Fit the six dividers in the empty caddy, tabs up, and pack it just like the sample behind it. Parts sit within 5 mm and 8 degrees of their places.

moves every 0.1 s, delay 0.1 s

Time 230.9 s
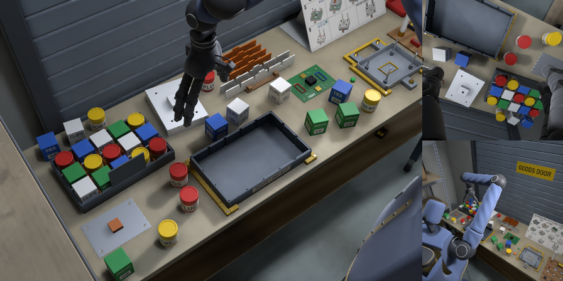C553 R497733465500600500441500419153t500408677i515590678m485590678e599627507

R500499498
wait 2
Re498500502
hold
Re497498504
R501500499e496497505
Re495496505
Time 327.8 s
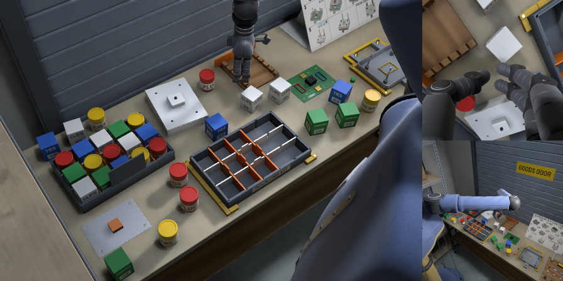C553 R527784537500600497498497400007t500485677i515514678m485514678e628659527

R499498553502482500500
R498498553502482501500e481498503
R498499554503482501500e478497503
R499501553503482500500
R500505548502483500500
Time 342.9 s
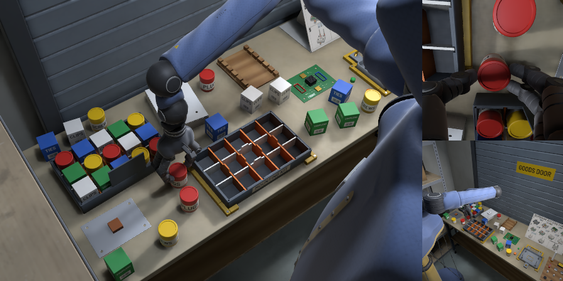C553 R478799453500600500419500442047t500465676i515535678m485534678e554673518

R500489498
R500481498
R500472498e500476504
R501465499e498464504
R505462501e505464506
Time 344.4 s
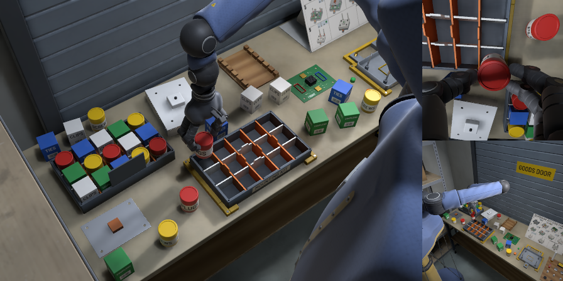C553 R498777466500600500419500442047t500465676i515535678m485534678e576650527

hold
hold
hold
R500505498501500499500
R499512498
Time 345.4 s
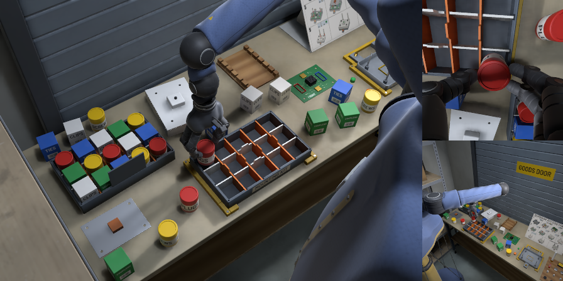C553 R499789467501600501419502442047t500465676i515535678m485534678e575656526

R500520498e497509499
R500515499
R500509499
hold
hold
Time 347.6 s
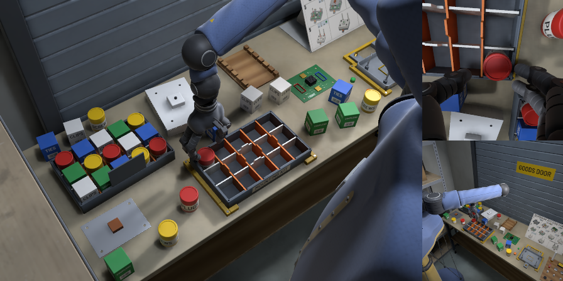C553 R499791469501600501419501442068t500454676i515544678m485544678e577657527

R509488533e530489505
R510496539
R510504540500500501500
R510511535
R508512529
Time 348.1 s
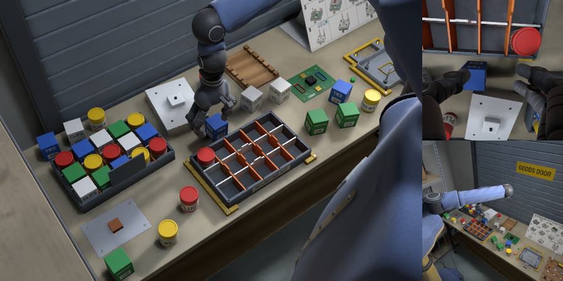C553 R504786486501600500418501442071t500453676i515546678m485546678e593653529

R505512521
R503511514
R502508506
R502505502e500501500
hold
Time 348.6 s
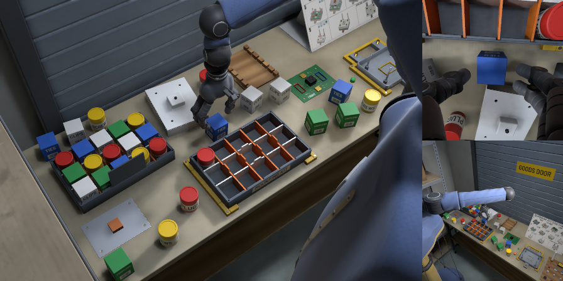C553 R507793500500600500418500442072t500453676i515546678m485546678e598656529

hold
hold
hold
R500499499t500501500i500499500m500499500
R500501499t500504500i500497500m500497500
R500503499t500501500i500499500m500499500
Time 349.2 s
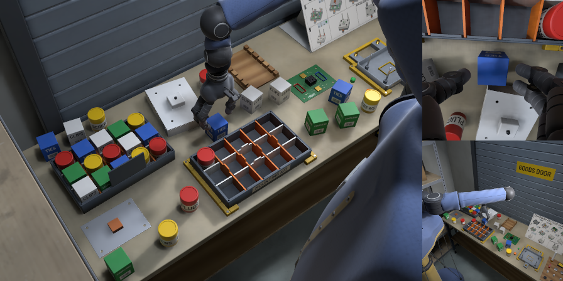C553 R507794500500600500418500442071t500453676i515546678m485546678e598655529

R501503498t500504500i500497500m500497500
R501503498t500501500i500499500m500499500
R500503498t500505500i500496500m500496500
R500504498t500499500i500499500m500499500
R500504498t500499500
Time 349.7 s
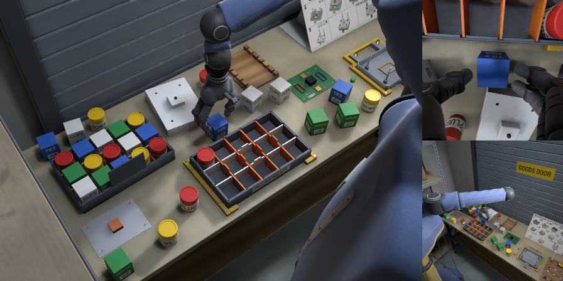C553 R507796500500600500418500442065t500456677i515543678m485543678e597657529

R500503499t500506500i500494500m500494500
R500503499t500512500i500488500m500488500
R501502499t500512500i500488500m500488500
Rt500502499i500498499m500498499
R501500499t500505498i500497498m500497498
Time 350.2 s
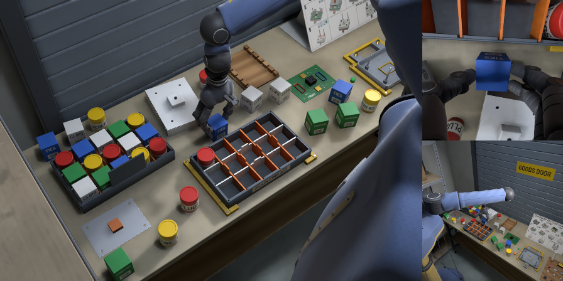C553 R507799500500600500418500442051t500463677i515536679m485536679e596658529

Rt500509497i500494498m500494498
hold
Rt500509498i500492499m500492499
hold
R500498498
R500496498
R500491499
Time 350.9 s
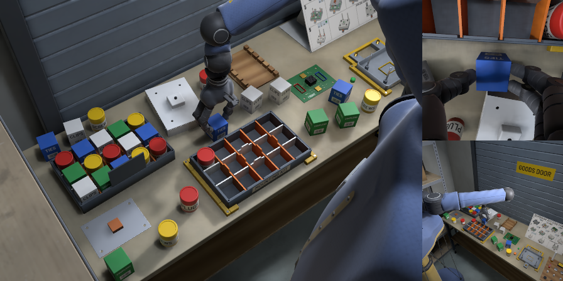C553 R507799500500600500418500442050t500464676i515536678m485536678e596658529

R500483499
R500476498
R501469497e509487501
R503464496e511484501
R507463493e512484501
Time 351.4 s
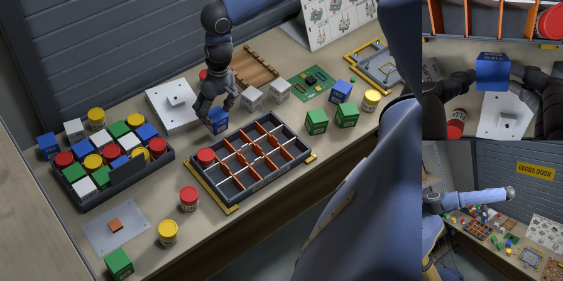C553 R507787500500600500418500442050t500464676i515536678m485536678e599654529

R512468488
R518476483
R522485480
R524495478
R524501478
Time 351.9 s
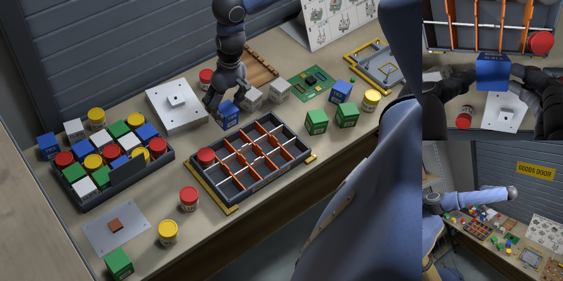C553 R516775492500600501418500442050t500464676i515536678m485536678e608648529

R520505481e511503500
R515506485
R509505490
R505503495
hold
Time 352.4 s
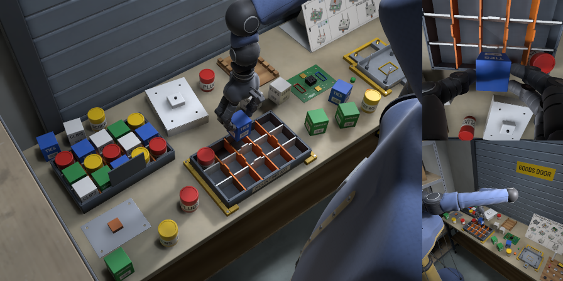C553 R524778485500600501418500442050t500464676i515536678m485536678e613650529

hold
R500498498500499500500
hold
hold
R500505499
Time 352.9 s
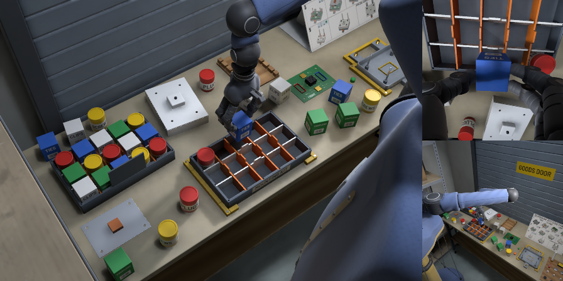C553 R524778485500600500419500442050t500464676i515536678m485536678e613650529

R501512499500500501500
R501517498
R501519498
R500519498
R501519499e499508500
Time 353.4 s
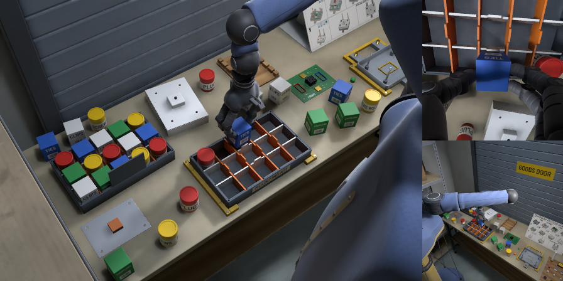C553 R525787485499600500419500442050t500464676i515536678m485536678e612654529

R501520499e498507500
R501520499e497507500
R501515498
R500508498
R500503498
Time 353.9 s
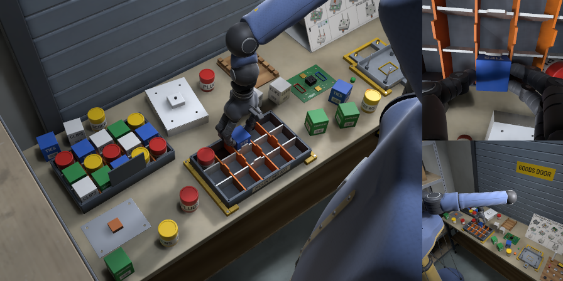C553 R525796485500600500419500442050t500464676i515536678m485536678e609658529

hold
hold
Rt500507499i500495499m500495499
R501497499t500502500i500498500m500498500
Rt500499500i500501500m500501500
Rt500498500i500502500m500502500
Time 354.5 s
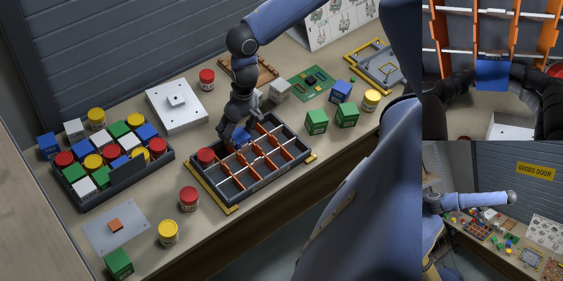C553 R525797485499600500419499442051t500463676i515536678m485536678e609658529

Rt500497500i500503500m500503500
Rt500496500i500504500m500504500
Rt500495500i500505500m500505500
hold
Rt500497500i500503500m500503500
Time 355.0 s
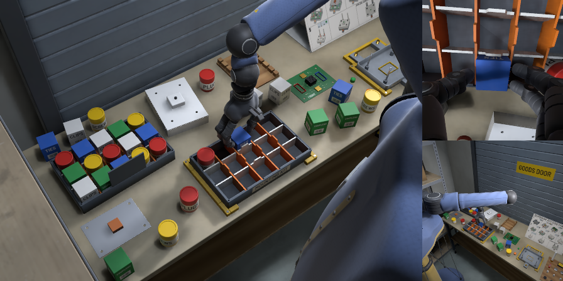C553 R525797485499600500419499442062t500457676i515541678m485541678e609658529

R500498498
R500495498
R499491499
R497484500501498501500
R492479500501497501500t500501500i500499500m500499500
R483477501501495500500
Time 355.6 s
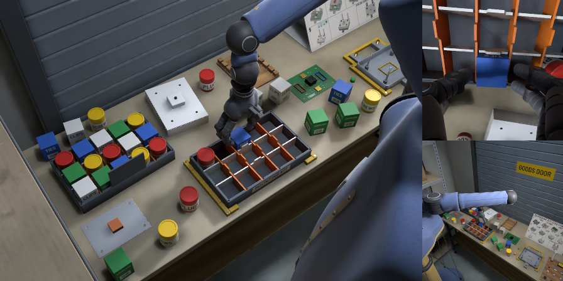C553 R524794485499600501420499441065t500455676i515543678m485543678e610657529

R474478503501493500500
R463482506501492501500e474492500
R455487508502491501500e466493500
R450493509502490501500e460494499
R447497509502490502500
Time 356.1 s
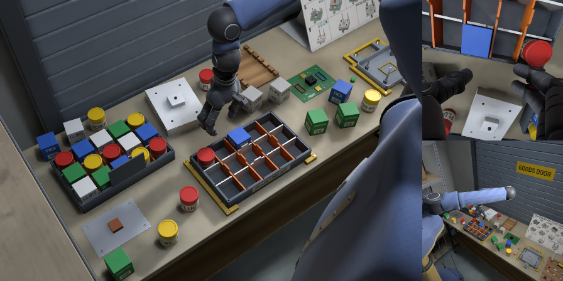C553 R508784488497600502428500431064t500456676i515542678m485542678e598652529

R446498509502490502500
R447498509502490502500e459500494
R447498510502490502500e460498493
R446498510502490503500
R446498509501490503500
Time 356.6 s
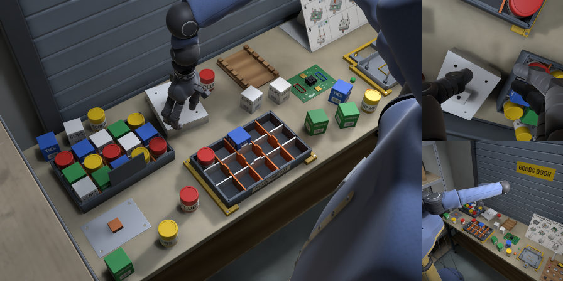C553 R479784494494600504443500418064t500456676i515542678m485542678e574651526

R446498509501490503500e460502489
R446498510502490503500e459500488
R446498510502490503500
R447498510502491503500
R446497510502491503500e460504483
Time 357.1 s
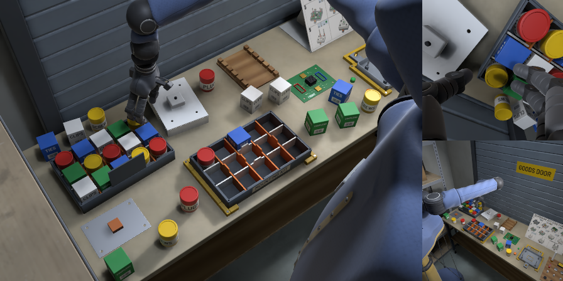C553 R449784500490599504459499409064t500456676i515542678m485542678e553651520

R447501509502490503500e458505481
R448504509501490503500e458507479
R453509508501491503500
R459511508501491503500
R470515505501493502500
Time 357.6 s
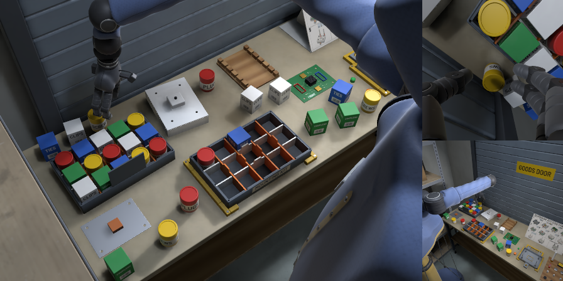C553 R420786506486599503476499403064t500456676i515542678m485542678e531653509

R479513504502495502500
R488511502502497502500
R496507500501498502500
R499503499
hold
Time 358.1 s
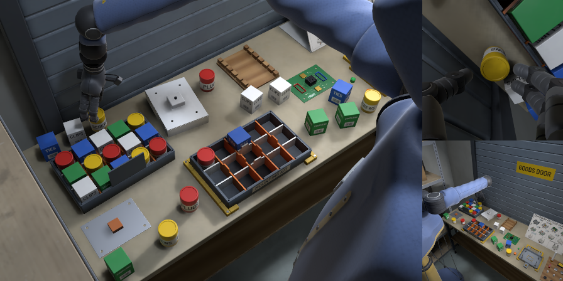C553 R409794508483599502486500401064t500456676i515542678m485542678e522659503

R500498498
hold
Rt500499500i500501500m500501500
R501501498
R501503498
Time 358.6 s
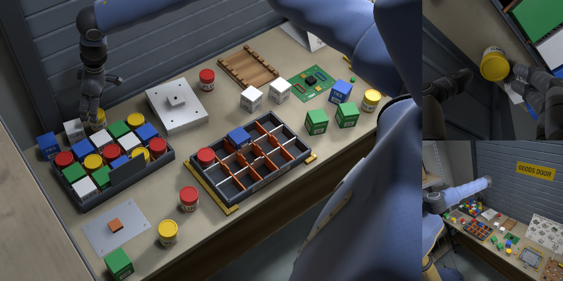C553 R409794508483598502486500401064t500456676i515542678m485542678e522659503

R501504497
R500504497
R501504497
R501504497
R501504498
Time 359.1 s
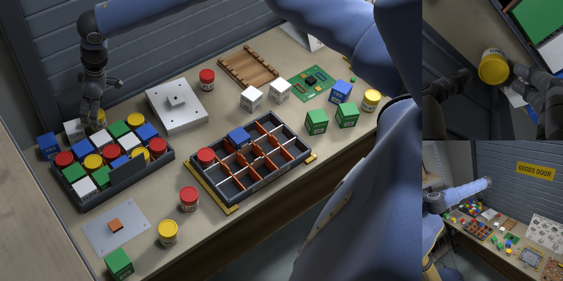C553 R409797508483598502486500401065t500455676i515543678m485543678e522661503

R501504498t500504500i500496500m500496500
R501504498t500512500i500488500m500488500
R501504498i500488500m500488500
Rt500501500i500499500m500499500
R500499499t500502499i500499499m500499499
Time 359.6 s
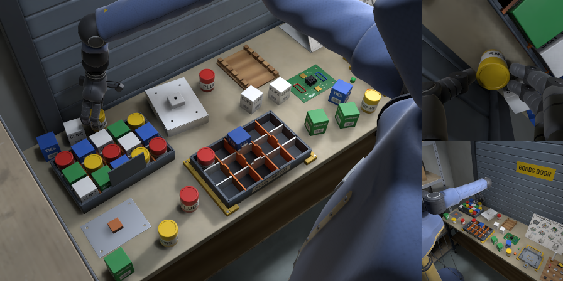C553 R409800507483598502486500401049t500464677i515535678m485535678e522663502

Rt500506498i500496499m500497499
Rt500509498i500493499m500494499
Ri500494499
Rt500509499i500493499m500493499
hold
R501495499i500492499m500493499
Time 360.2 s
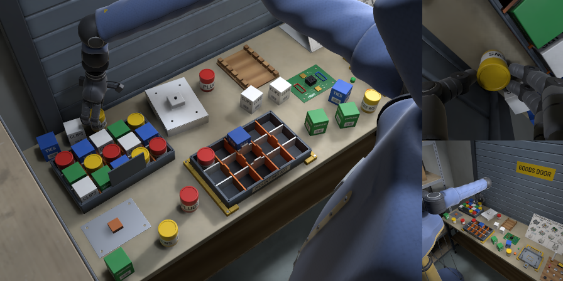C553 R409800507483598502486500401047t500465676i515534678m485534678e521663502

R501491499t500509498
R501483498e496490499
R501475498e498487501
R501465498e502483503
R504460497500499499500
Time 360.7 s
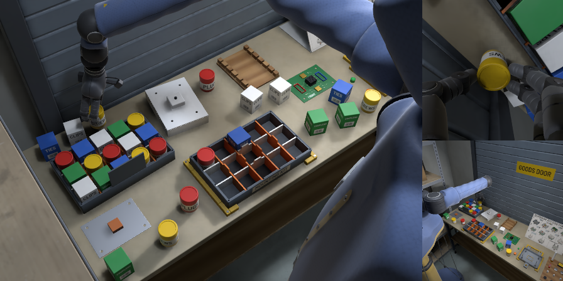C553 R409794507483598503486500401047t500465676i515534678m485534678e522658504

R509458496500498499500
R517464493500496500500
R527473491500494500500
R535482489499493499500
R542489487499491499500e532489517
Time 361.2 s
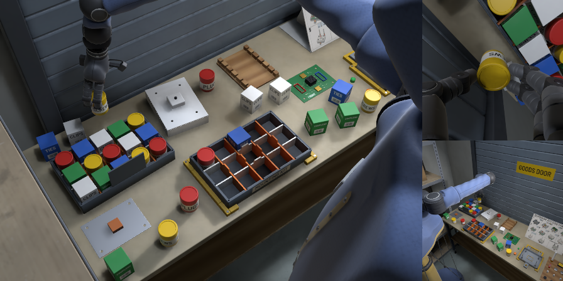C553 R416775505482598502491501400047t500465676i515534678m485534678e532646510

R547495484500490500500e535491517
R550498483500490500500
R551499483499489499500
R551499484499489499500
R551500484500489499500e538497513
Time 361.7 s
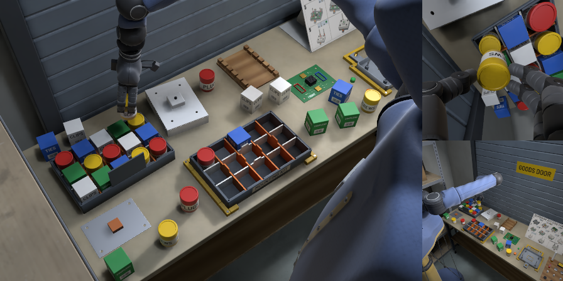C553 R441773497482598499510500400047t500465676i515534678m485534678e553641520

R552500483500489499500e537496511
R551498483499489499500e538498510
R551499483499489499500e541501510
R550498484500489500500e540501508
R550499484500489499500e540502507
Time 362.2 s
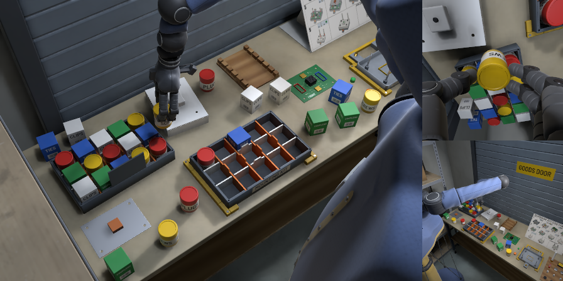C553 R469773489483598495530501405047t500465676i515534678m485534678e575640526

R550500483499489499500e539504505
R550501483499489499500e540504504
R549502484500490500500e541505503
R545504485500491500500e538505502
R540507486499492499500e534513501
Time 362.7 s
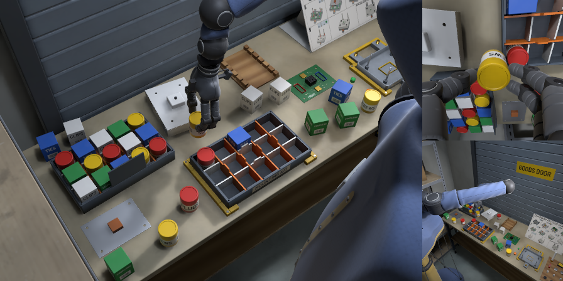C553 R496774481484598492548501412047t500465676i515534678m485534678e598641529

R531508489500493499500e529521500
R523507493500495499500e524516500
R515505495500497499500e513509500
R506503497e507502499
R503503497e504501500
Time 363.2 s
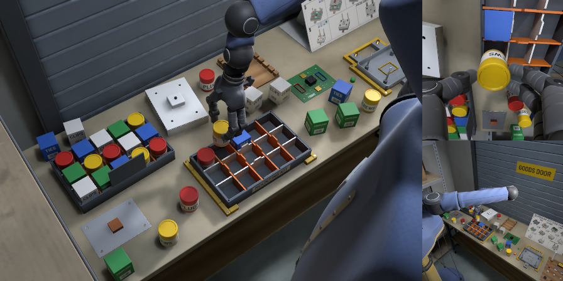C553 R511777476486599491558500418047t500465676i515534678m485534678e610647529

hold
hold
hold
R500505498
R500512498
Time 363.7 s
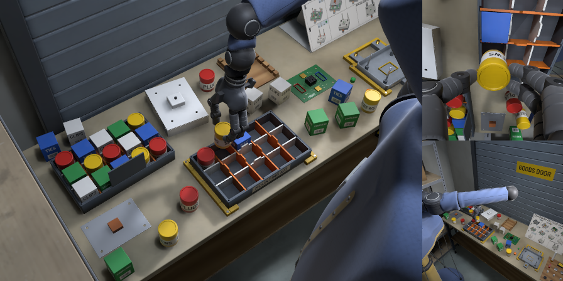C553 R512779476486599490558500418047t500465676i515534678m485534678e611647529

R500517498
R500518498
R500519498
R501519499
R501519499
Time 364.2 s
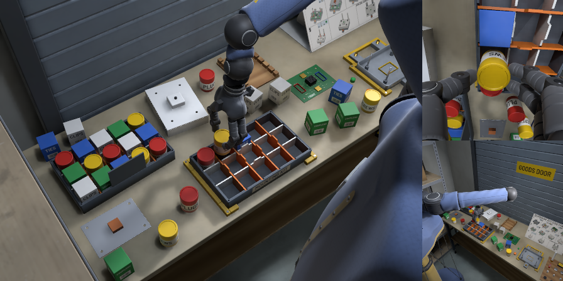C553 R512788476487599490558500419047t500465676i515534678m485534678e607652529

R501519499e494508499
R500515499
R500509499
R501503498
hold
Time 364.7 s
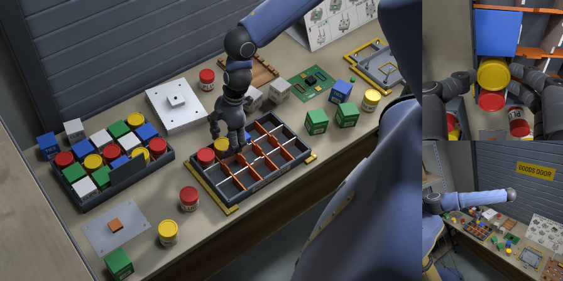C553 R512798476487599490558500418047t500465676i515534678m485534678e604655529

hold
hold
Rt500507498i500494499m500495499
R500497499t500502500i500498500m500498500
Rt500499500i500501500m500501500
Rt500498500i500502500m500502500
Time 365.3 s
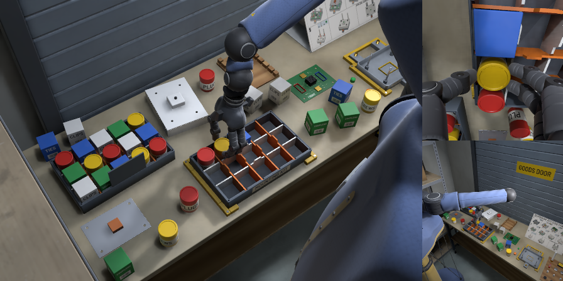C553 R512798476487599490558500418048t500465676i515535678m485534678e605656529

Rt500497500i500503500m500504500
Rt500496500i500504500m500504500
Rt500493500i500507500m500507500
hold
hold
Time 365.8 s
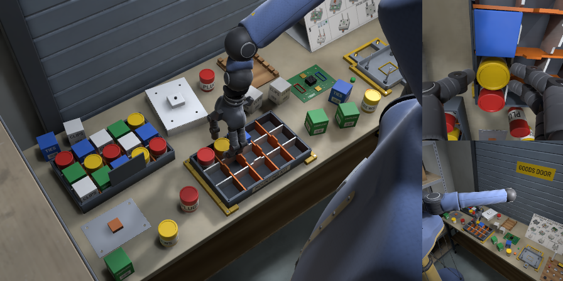C553 R512798476486599490558500418058t500459677i515539678m485539678e605656529

R500495498
R500491498
R498485499500502500500
R494479499500505499500i500499500
R485476499501509499500
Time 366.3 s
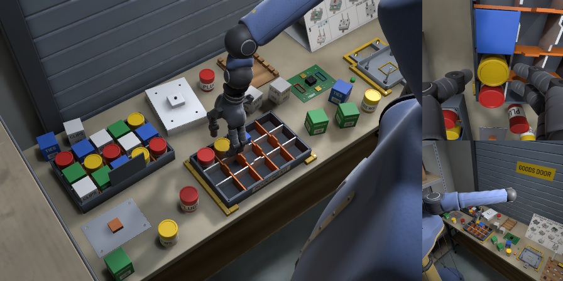C553 R512795476486599490557500418065t500456677i515543678m485543678e606654529

R475477499501512499500
R465481499500515499500e471492500
R457487500500517499500e460492498
R450492500500518499500
R447496500501518499500
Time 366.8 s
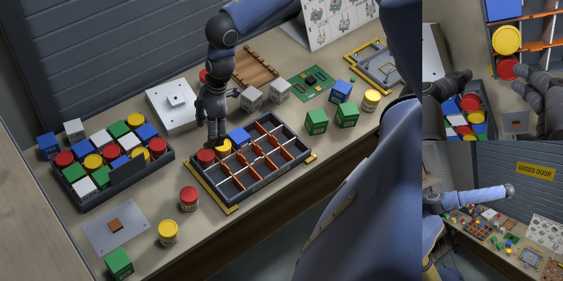C553 R496785476486599494536500407065t500456677i515542678m485543678e592650529

R447498500501518500500
R446498499501518500500e451502491
R447498499500518500500e450501487
R446498499501517500500
R447498500501517500500
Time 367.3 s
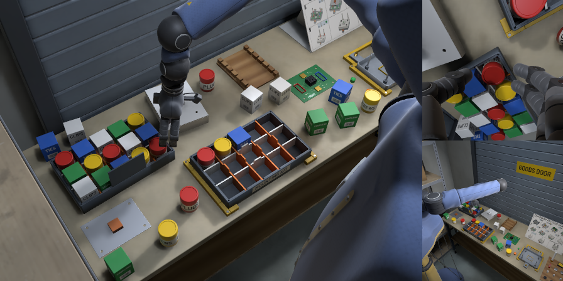C553 R467784477486599499502499400065t500456677i515542678m485543678e564650524

R446498500500518500500
R446498501500518500500e453505480
R446498500501518500500e451507477
R445497499501518500500e453508475
R446498500501518500500
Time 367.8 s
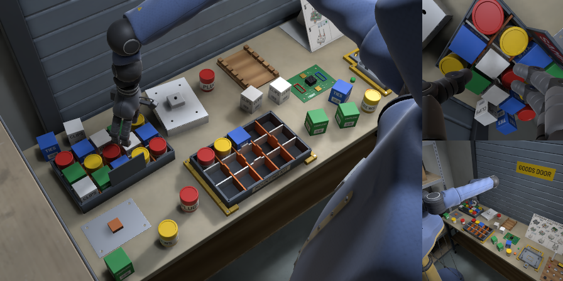C553 R437784478488599503469500405065t500456677i515542678m485543678e538653513

R446498500500518500500
R447499500500518500500
R446498500501518500500
R446499500501518500500e451512458
R446501500501518500500e450513452
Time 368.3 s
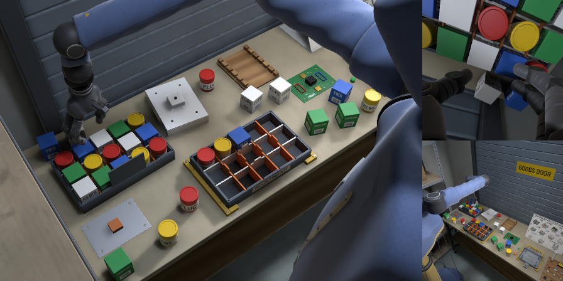C553 R410784479491599506441499419065t500456677i515542678m485543678e514658497

R448504501501517500500e452517447
R453509501501516501500e456521445
R461513501501515501500
R470513501501512501500
R479513500501510501500
